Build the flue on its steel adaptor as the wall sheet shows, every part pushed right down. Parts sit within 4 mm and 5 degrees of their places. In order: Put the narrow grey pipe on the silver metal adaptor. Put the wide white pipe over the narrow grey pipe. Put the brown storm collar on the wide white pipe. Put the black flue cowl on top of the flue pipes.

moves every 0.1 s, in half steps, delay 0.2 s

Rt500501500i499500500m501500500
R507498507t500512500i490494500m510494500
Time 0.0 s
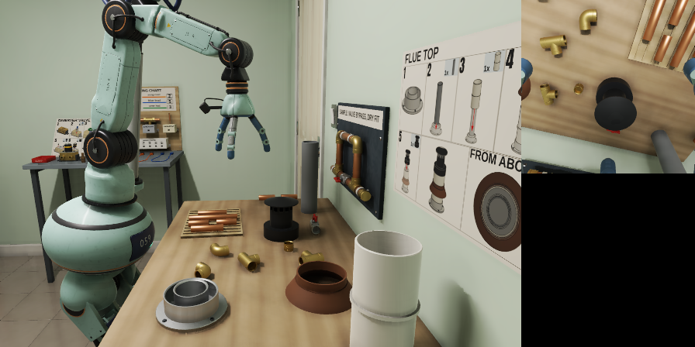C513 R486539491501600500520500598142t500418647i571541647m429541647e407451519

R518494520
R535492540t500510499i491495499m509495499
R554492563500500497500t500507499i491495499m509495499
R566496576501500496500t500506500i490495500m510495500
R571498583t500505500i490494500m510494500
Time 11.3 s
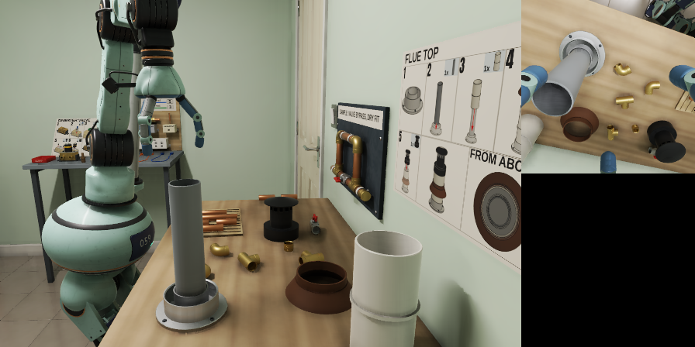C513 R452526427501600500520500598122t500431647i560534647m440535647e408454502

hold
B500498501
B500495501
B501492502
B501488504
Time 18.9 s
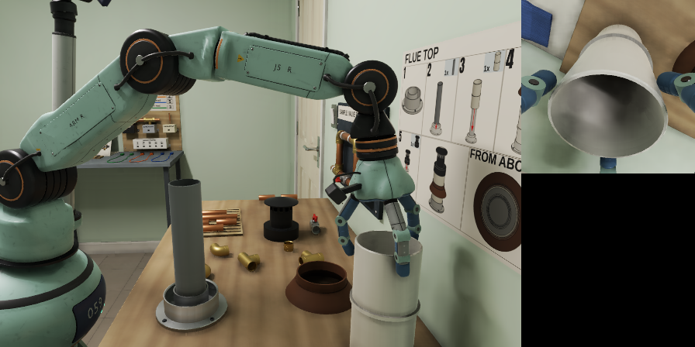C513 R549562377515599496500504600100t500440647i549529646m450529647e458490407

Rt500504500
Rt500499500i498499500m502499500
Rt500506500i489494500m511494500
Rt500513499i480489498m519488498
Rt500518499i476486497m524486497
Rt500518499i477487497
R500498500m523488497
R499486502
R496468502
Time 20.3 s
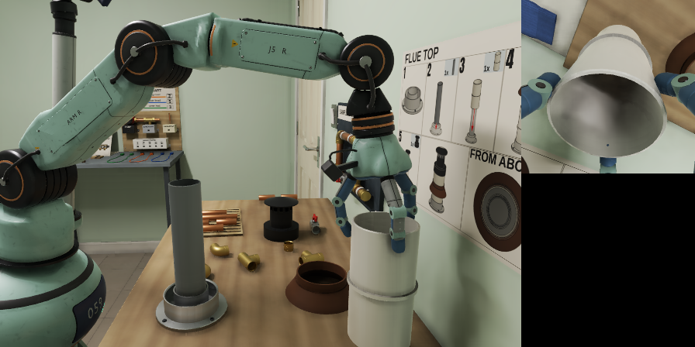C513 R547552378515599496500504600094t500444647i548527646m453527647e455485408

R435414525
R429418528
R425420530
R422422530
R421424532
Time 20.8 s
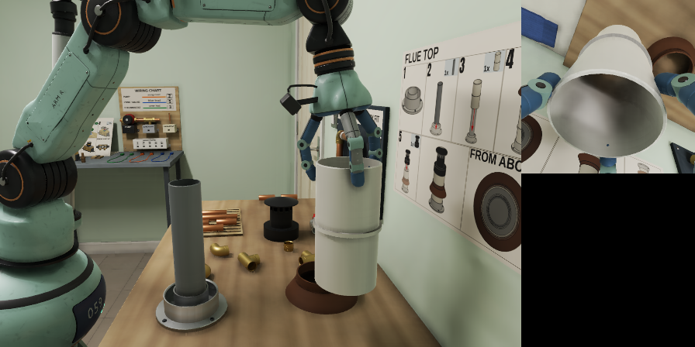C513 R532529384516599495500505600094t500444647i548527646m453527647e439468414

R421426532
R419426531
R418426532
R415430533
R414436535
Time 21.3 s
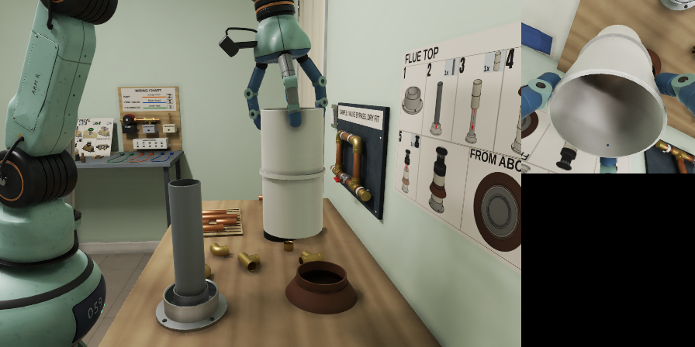C513 R511509392516599495500505600094t500444647i548527646m453527647e418455421

R410440537
R411450535
R415462533
R418478532
R418490532
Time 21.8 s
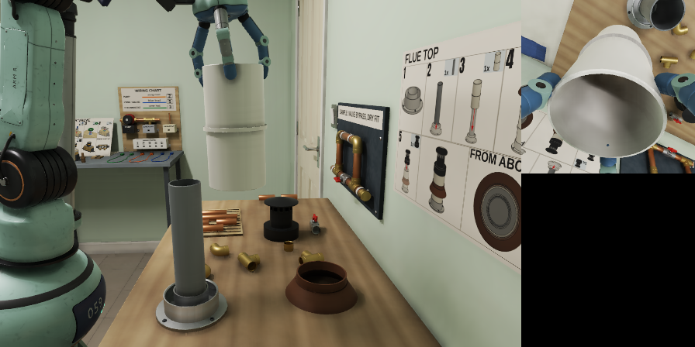C513 R487493401516599495500505600094t500444647i548527646m453527647e395449429

R425498530
R438506525
R464524513
R487546505
R499574502i477487497m522486497
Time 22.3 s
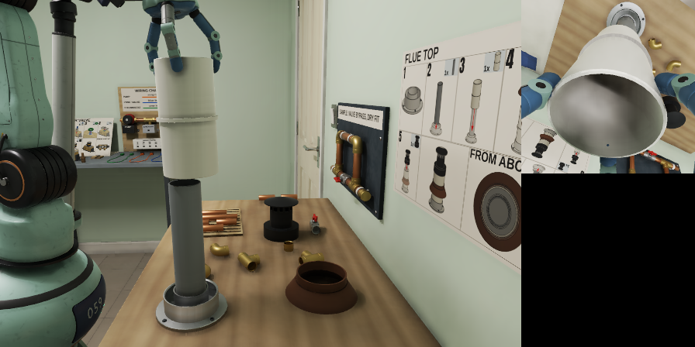C513 R466491409516599495500505600094t500444647i548527646m453527647e375449435

R500594500
R500606500
R500608500
R500612500
R497610500
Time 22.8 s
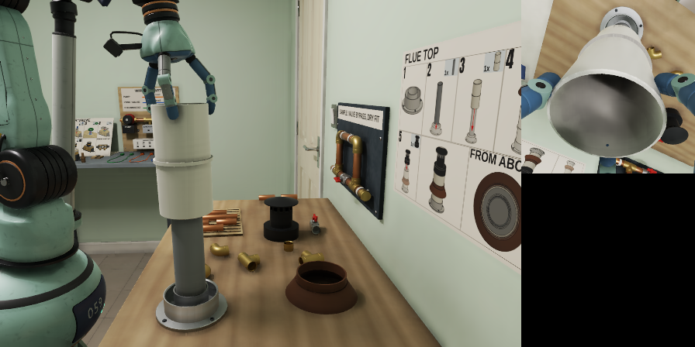C513 R465512410515599496500504600094t500444647i547527646m453527647e371449435

R497606500
R500598500
R500576500
R500550500
R497524500
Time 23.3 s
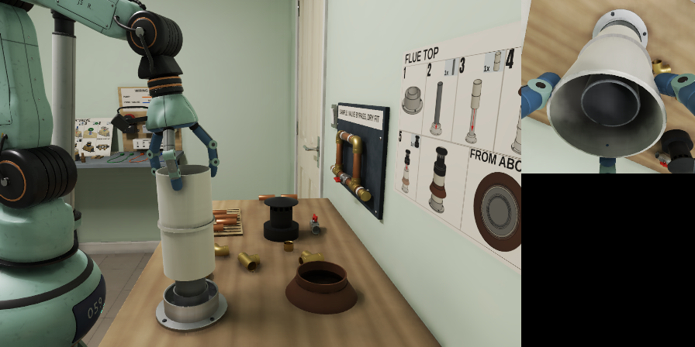C513 R465542410515599496500504600094t500444647i547527646m453527647e377448434

hold
R500498500
hold
hold
R500504503499500502500
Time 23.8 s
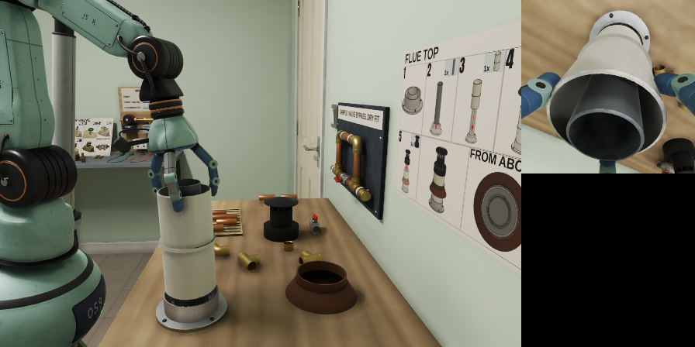C513 R464549410515599496500504600094t500444647i547527646m453527647e380448433

R500512503i478486497m523488497
R500516503
R500516500
R498518499
R498520499
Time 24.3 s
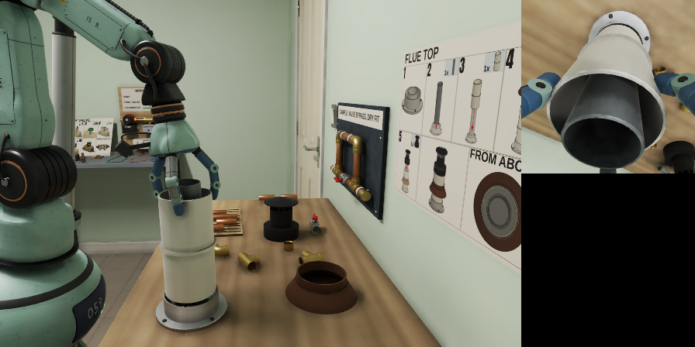C513 R465551410514599495500505600094t500444647i548527647m453527647e381448432

R500522500
R500524500
R500522500
R500518500
R499514502m522486497
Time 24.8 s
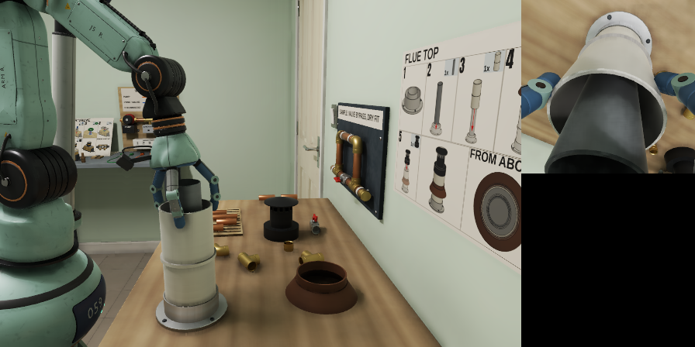C513 R465557410514599495500505600094t500444647i548527647m453527647e385448431

R499510502
R500504500
hold
hold
R500502500t500509499i488493499m511493499
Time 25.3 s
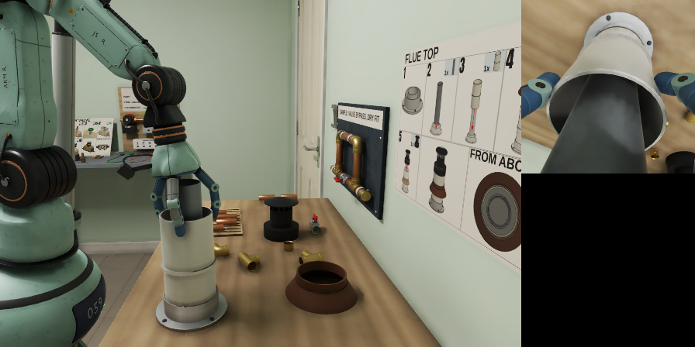C513 R465560410515599495500505600094t500444647i548526646m453527647e387448431

R500500500t500501500i500500501m500500501
R500498500t500498500i502501500m498501500
R500496500t500496500i503502500m497502500
R502482501t500490500i509505500m491505500
R503464502t500478499i518511499m481511499
R510452507502500501500t500480500i519512500m480512500
R521452512505500503500t500488500
R535468520505500503500t500496500
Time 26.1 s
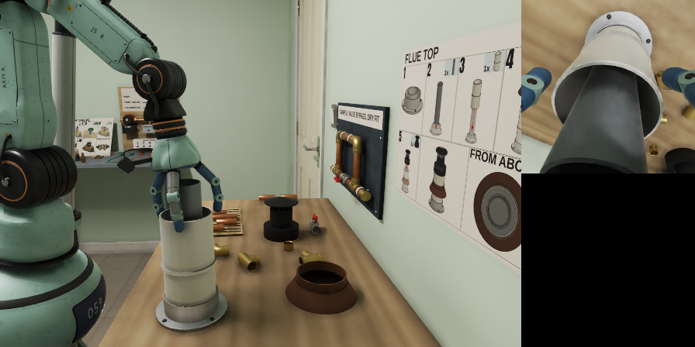C513 R465556410515599495500505600119t500430647i559533647m443533647e384448431

R547488524505498503500
R558506529506498502500
R567522530508500503500
R578534521509500504500
R588540511509500504500
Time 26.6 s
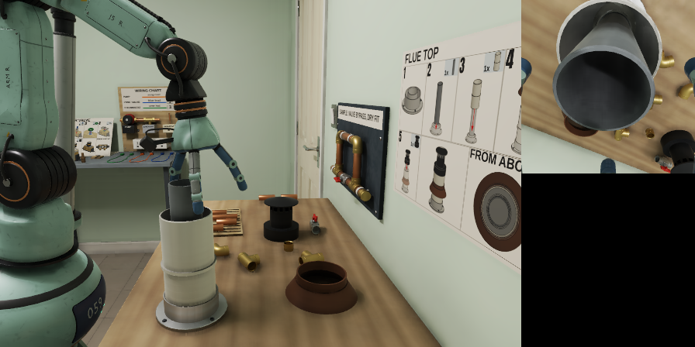C513 R475550416512599499500501600142t500417646i572541647m429541647e391448429

R595542501509500504500
R597542495509498504500
R600544487510500503500
R600546483510500503500
R598548479509500501500
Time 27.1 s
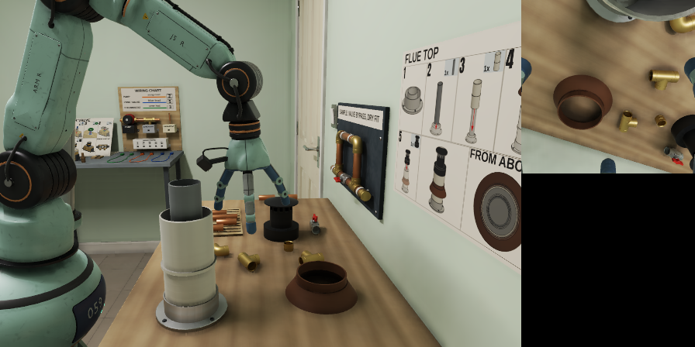C513 R498560419506600507499493600142t500417646i572541647m429541647e419455426

R593550480509500501500
R582554482508500503500
R568556484508500503500
R554558487507500500500
R540560489507500500500
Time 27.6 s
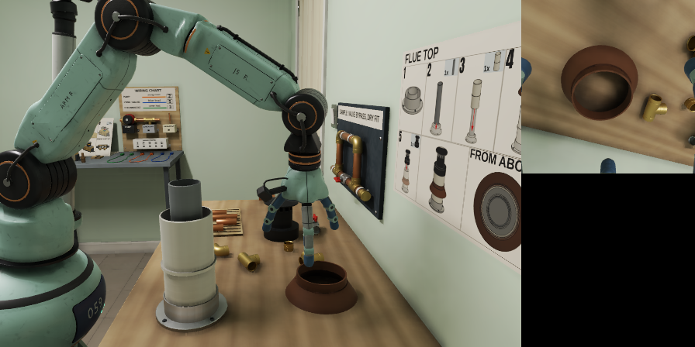C513 R524573416501599516500484599142t500417646i572541647m429541647e446473420

R523554495
R511542498
R504522498
R501508498500500500500
hold
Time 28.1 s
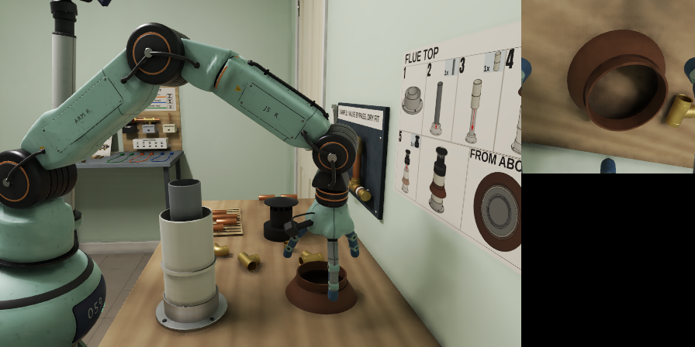C513 R533588414500598521500479598142t500417646i572541647m429541647e457486416

hold
R500510500
R500522500
R500532500
R500536500
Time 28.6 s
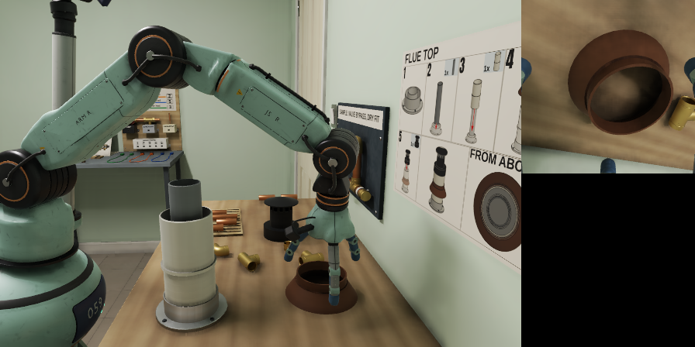C513 R533589414500598521500479598142t500417646i572541647m429541647e458487416

R500528500
R500520500
R502510501
hold
hold
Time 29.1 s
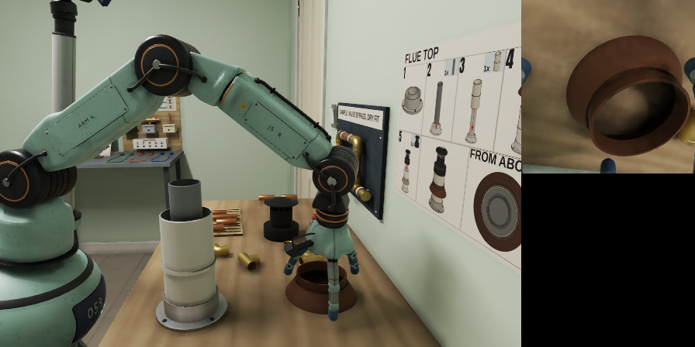C513 R533597414499598521500479598142t500417646i572541647m429541647e461491416

hold
Ri500501499m498501498
Ri489494504m511494504
hold
Ri489494504m511494504
Ri489494503m511494503
Ri489494502m511494502
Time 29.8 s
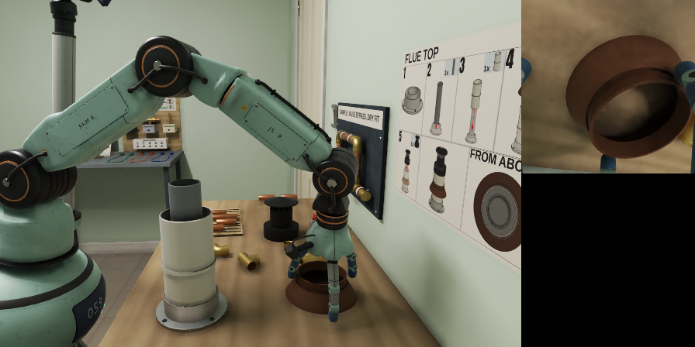C513 R533598414500598521500479598136t500417646i563536650m437537650e461491416

Ri489494502m511494502
Ri489495502m511495502
hold
Ri489497502m511497502
hold
hold
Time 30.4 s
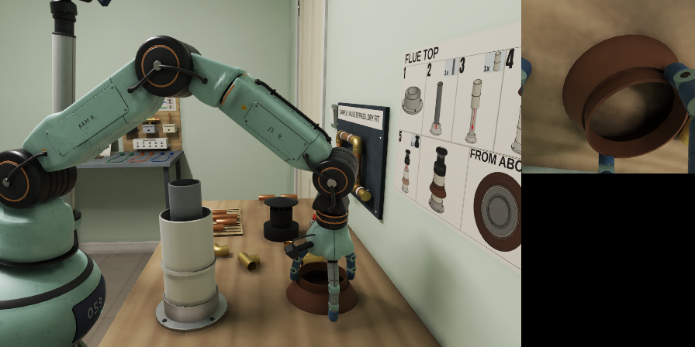C513 R533597414500598521500479598128t500418647i559532651m441532651e461491416

R498488499
R496472499
R487446498
R478426497
R469410495
R461404492
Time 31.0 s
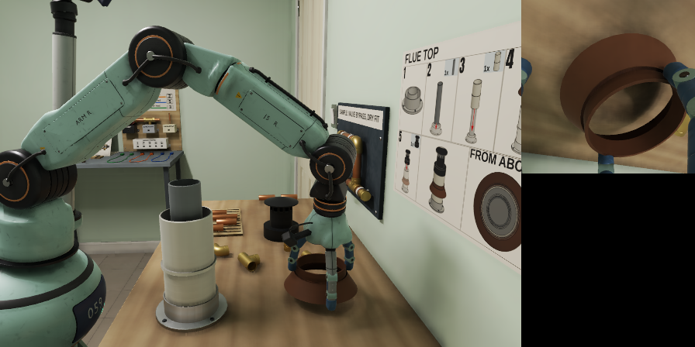C513 R531589413500598520500480598128t500418647i559531651m441531651e458487416

R455402490
R453402491
R451404492
R450406491
R445406491
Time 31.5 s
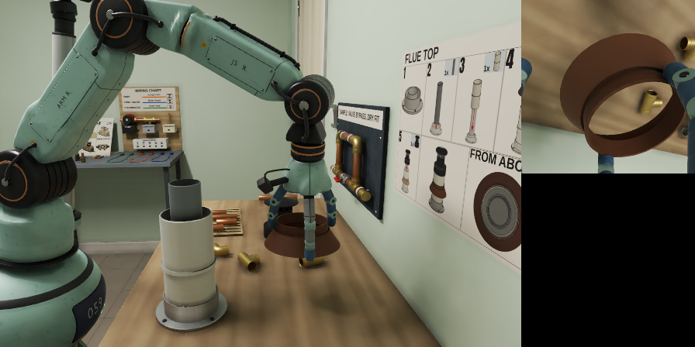C513 R520563411500598520500480598128t500418647i559531651m441531651e443471417

R445408491
R443412491
R439420489
R435430488
R435440488
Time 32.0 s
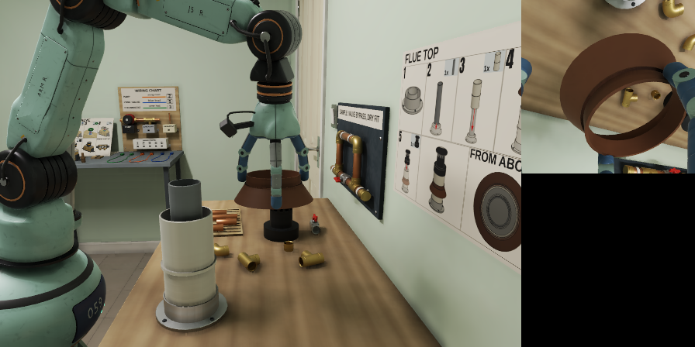C513 R505539409500598520500480598128t500418647i559531651m441531651e425459420

R434454490
R432466489
R430480487
R424490485
R417498485
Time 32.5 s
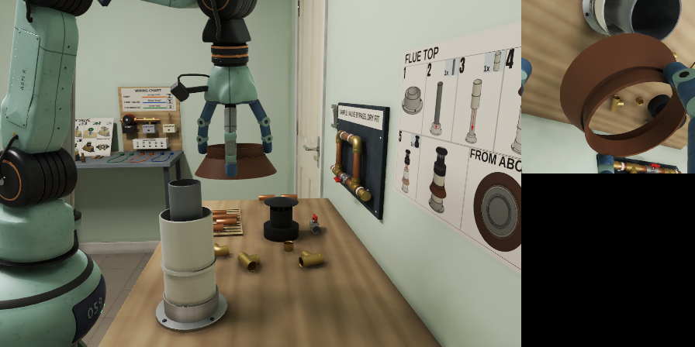C513 R487526405500598520500480598128t500418647i559531651m441531651e408452424

R412502486
R431508490
R456512493
R481510496
hold
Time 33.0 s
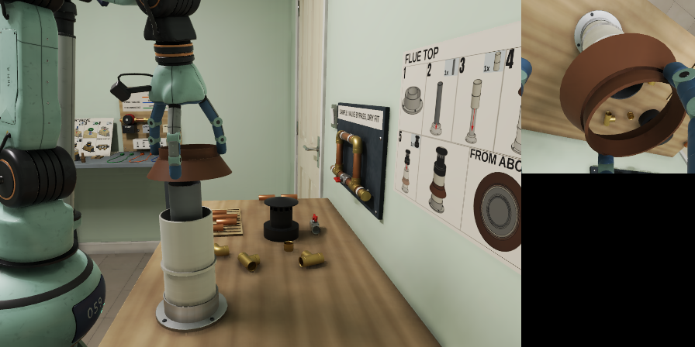C513 R466526402500598520500480598128t500418647i559531651m441531651e393449430

hold
hold
R500520497504500501500
R498542496509500501500
R498566496507500500500
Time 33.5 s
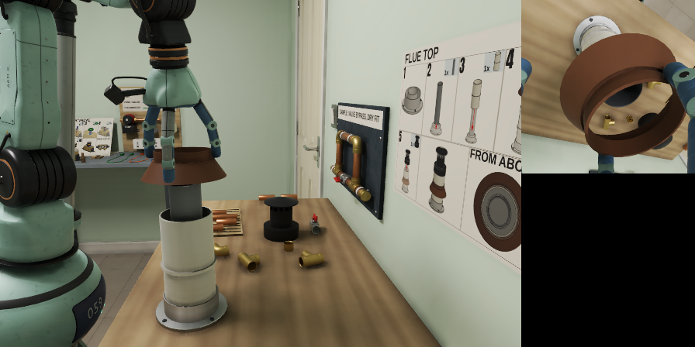C513 R465528401500598521500479598128t500418647i559531651m441531651e392448431

R498582499
R499580502
R500568500
R498550499
R500534500
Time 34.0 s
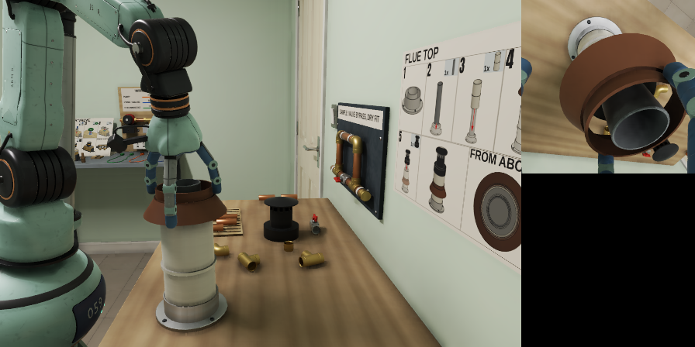C513 R465547401499597525500475597128t500418647i559531651m441531651e398449428

R500526500
R499524502
R500524500504500501500
R501526498508500499500
R500526497516500499500
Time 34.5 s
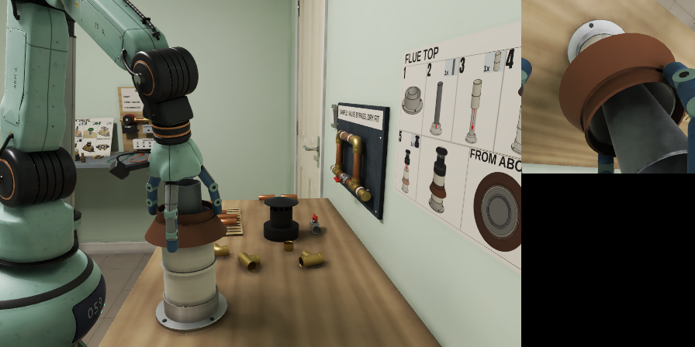C513 R465556401499597525500475597128t500418647i559531651m441531651e402450425

R498524499522500501500
R500526497527500500500
R501528498530500499500
R501528498530500499500
R500526500526500499500
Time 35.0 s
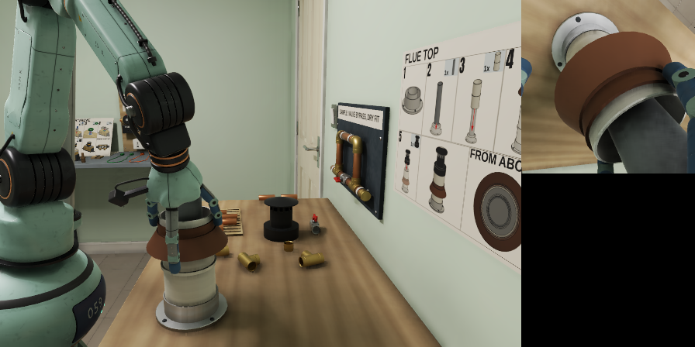C513 R465563401499590543500457590127t500418647i559530652m441530651e410453419

R500530500518502498500
R500536500512500501500
R500540500506500502500
R500542500
R499540502
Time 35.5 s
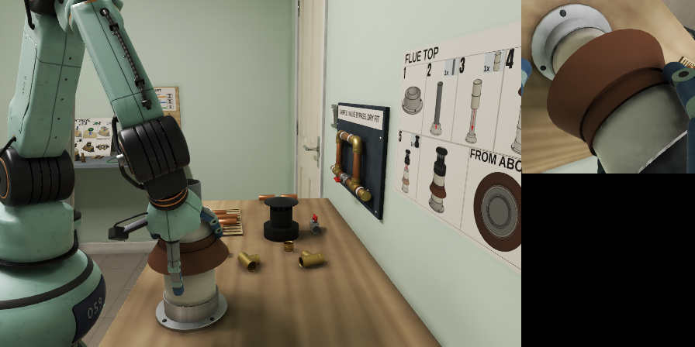C513 R465571401499581558500441581127t500418647i559530651m441530651e421458408

R499534502
R500522500
R500514500
hold
hold
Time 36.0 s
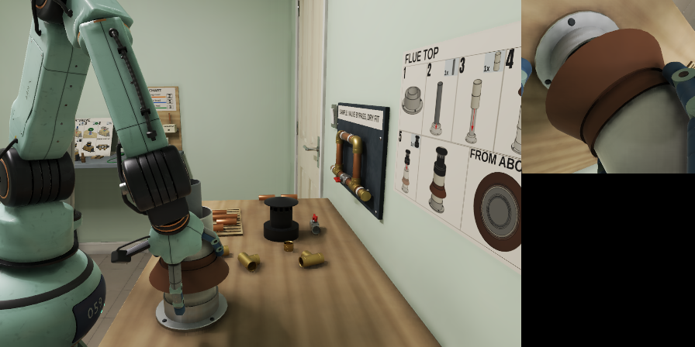C513 R465580401499581559500441581127t500418647i559530651m441530651e426462403

R500500500t500506500i511510495m489510495
R500498500t500506502i505506498m495506498
R500496500t500511503i495500500m505500500
R498494499t500518503i480489502m520489502
R500484490t500518502i478488502m522488502
R501470478t500498498i504504498m496504498
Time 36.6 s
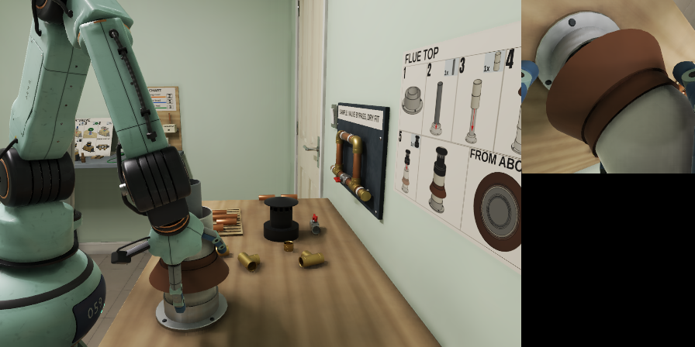C513 R465580401499581559500441581131t500425648i562536650m437536650e426462403

R500446468498500499500t500486496i509509496m492508496
R500424466496500499500t500484495i510509495m491508495
R499408474493500500500t500493498i507505497m494504497
R500400486490500500500t500499500i501500499m499501499
R502406497490500500500t500502501m501499501
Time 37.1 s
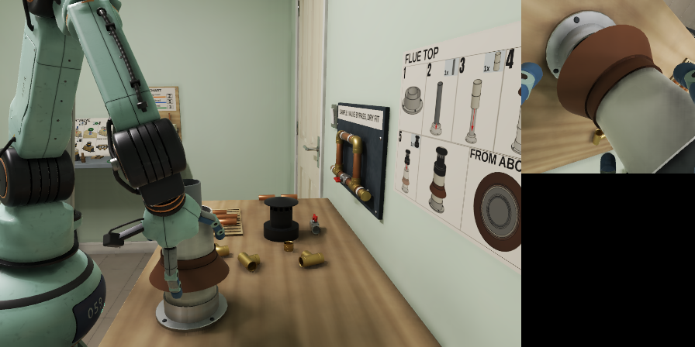C513 R465569395500582557500443582135t500424646i565538647m435538647e420459406

R504418508490498500500
R511432520492498501500
R515444530493500503500
R520456544493500500500
R523468553493500500500
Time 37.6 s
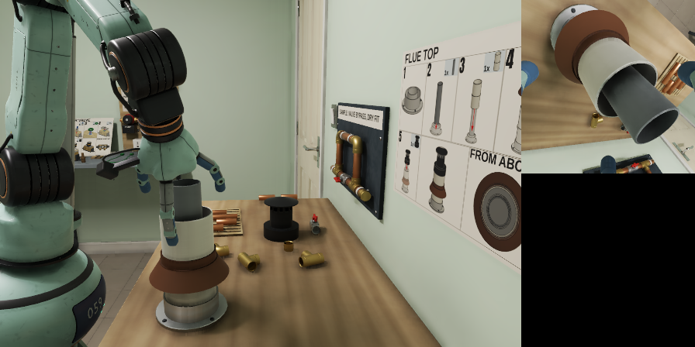C513 R466545395499587549499451587137t500424647i566538646m434538647e409452418

R530480565493500500500
R535490574491500499500
R540502585490500500500
R544510593488500499500
R546518597488500499500
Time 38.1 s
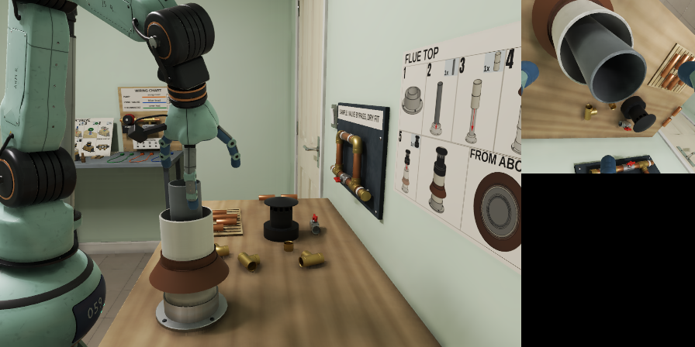C513 R473538411499591542499458591137t500424647i566538646m434538647e402450425

R545524598488500499500
R545530596488500499500
R545534596488500499500
R545538596490500497500
R544542593490500497500
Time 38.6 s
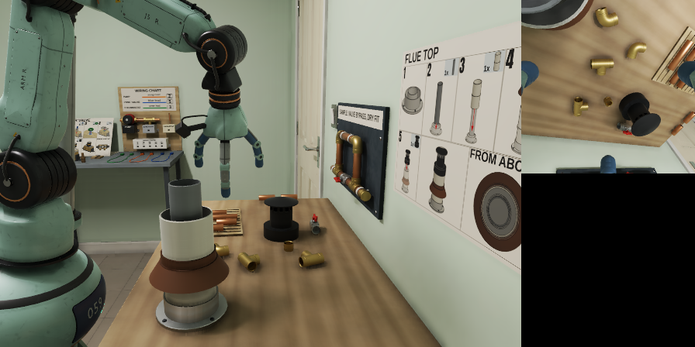C513 R484543436499595530499470595137t500424647i566538646m434538647e405451428

R544542590488500499500
R543544592488500499500
R543544592488500499500
R543544592488500499500
R544546593488500499500
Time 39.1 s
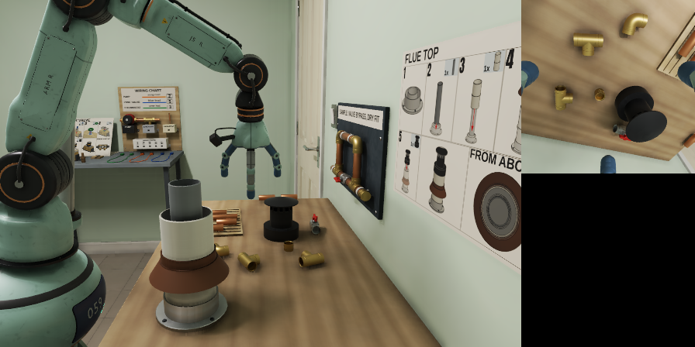C513 R496553462499598519499481598137t500424647i566538646m434538647e419455434

R544546593487500498500
R544544590487500498500
R543542592490500497500
R541542588490500497500
R538540581491500499500
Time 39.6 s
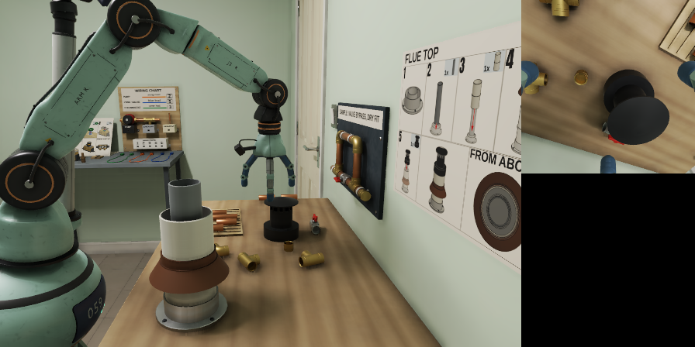C513 R507565486499600506499494600137t500424647i566538646m434538647e436467448

R529532562496500499500
R520522541
R512510518
R504502505
hold
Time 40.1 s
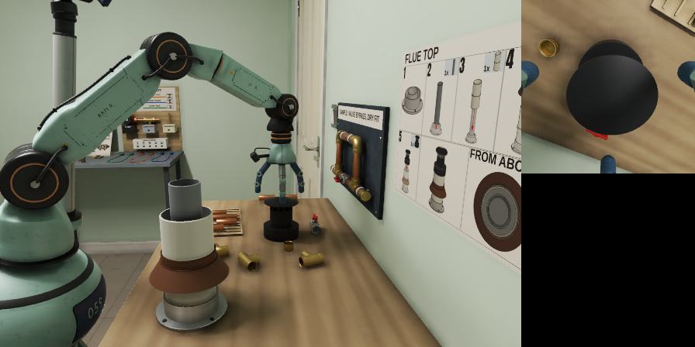C513 R516574505499600500499500600137t500424647i566538646m434538647e447482462

hold
R499514502t500504500i495497501m504498500
R499528502
R499544502t500504500i495497500m503498500
R500556500t500503500i496498500m503498500
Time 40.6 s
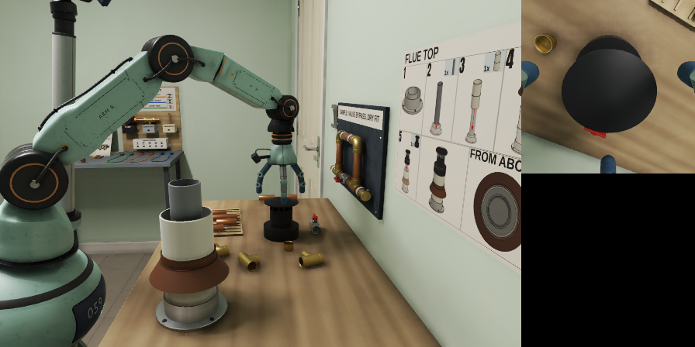C513 R516575506500600500499500600134t500425647i565538646m435538647e448482462

R500558500i496498500m503498500
R500552500t500502500i496498500m503498500
R500540500t500503500i496497500m503498500
R500526500t500503500i496497500m503498500
R500512500t500503500i496497500m503498500
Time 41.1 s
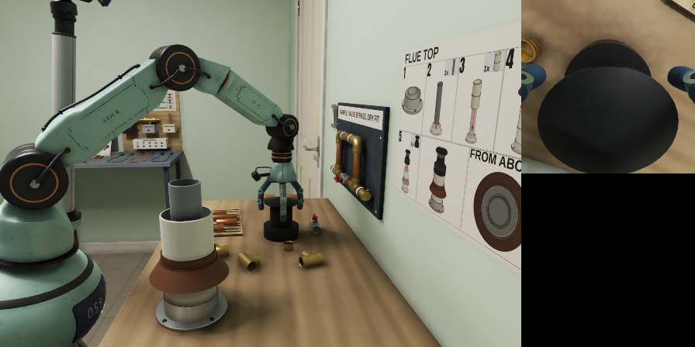C513 R516589506500600500499500600121t500430647i558534647m440534647e451488464

Rt500503500i496498500m504498500
R500500500t500503500i496498500
Rt500504500i496498500m504498500
Rt500499500i496498500m504498500
Ri496498500m504498500
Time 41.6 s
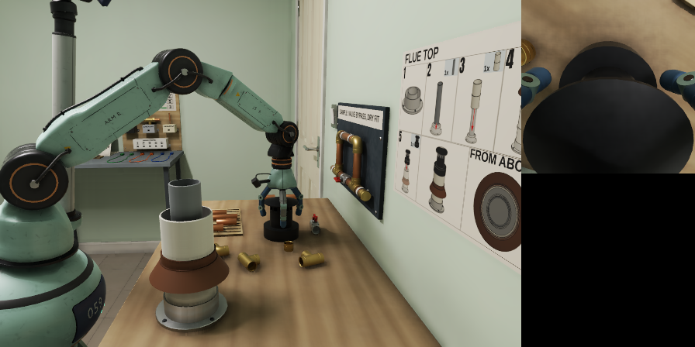C513 R516593506500600500499500600109t500435647i552530647m445532647e452489465

Ri496497500m504498500
Ri496497500m504498500
Ri496497500m504498500
Ri496498500m504498500
Ri495498500m504497500
Ri495498500m504497500
Ri496498500m504497500
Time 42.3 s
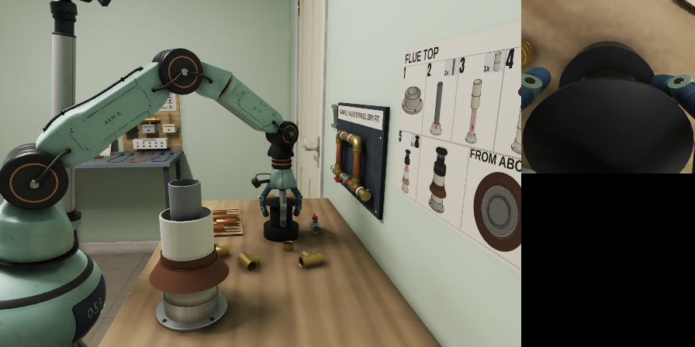C513 R516593506500600500499500600098t500434647i544525647m453528647e452489465

Ri496497500m504498500
Ri496497500m504498500
Ri496497500m504498500
Ri496498500m504497500
Ri499500500m504497500
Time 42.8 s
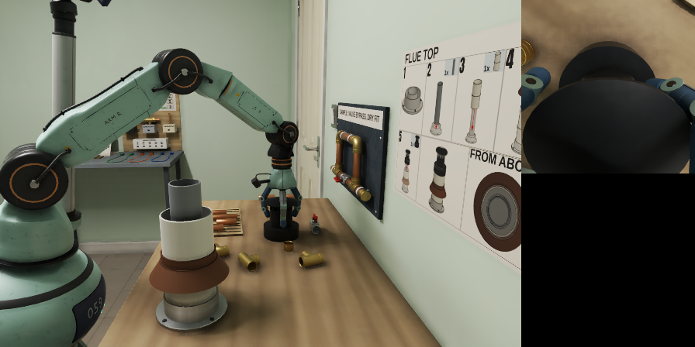C513 R516593506500600500499500600089t500434647i538522647m459524647e452489465

Rm504497500
Rm505498500
Rm505498500
Rt500509500i498499500m502499500
Rt500515500i491495498m508495498
Rt500520499i483490495m516491495
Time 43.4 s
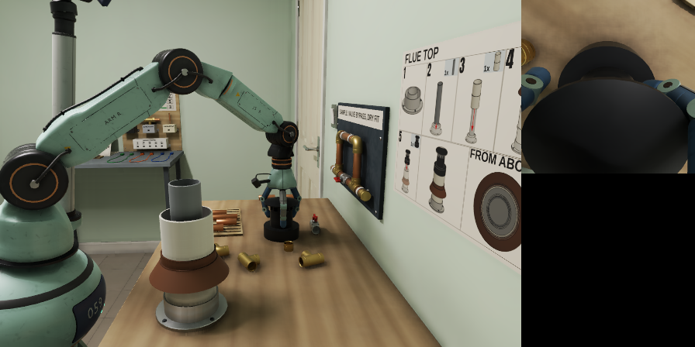C513 R516593506500600500499500600082t500434647i536521647m465520647e452489465

Rt500519498i478488492m521489492
Rt500512499
Rt500506500i479490493m520491493
Ri479491493m520492493
hold
Rm521493493
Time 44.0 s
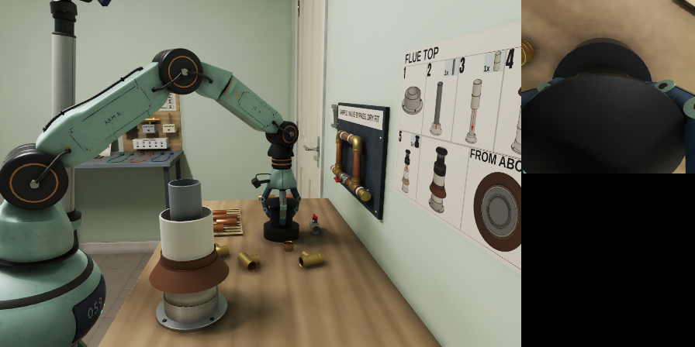C513 R516593506500600501499499600063t500453646i532517645m469516646e452489465

R500494500
R500484500
R498466496i478492493m521494493
R494444491
R490430483
R485426472
R479424463i478493493m522494493
